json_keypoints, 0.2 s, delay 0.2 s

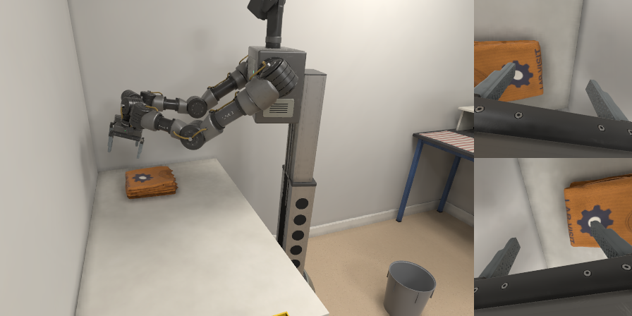R 722 -80 239, 25 9 -96, -90 -33 -27, 110. L 682 54 239, 27 2 -96, 96 6 27, 110. Base. Camera 283 1279 730, -7 -92 -39, -100 7 2
{"right": {"points": [691.4, -91.6, 354.5, 780.7, -59.0, 256.6, 663.1, -101.7, 221.3]}, "left": {"points": [649.0, 52.2, 354.9, 744.1, 57.8, 257.2, 619.3, 50.6, 221.7]}, "base": [0.0, 0.0, 0.000]}

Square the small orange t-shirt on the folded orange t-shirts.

{"done": true}
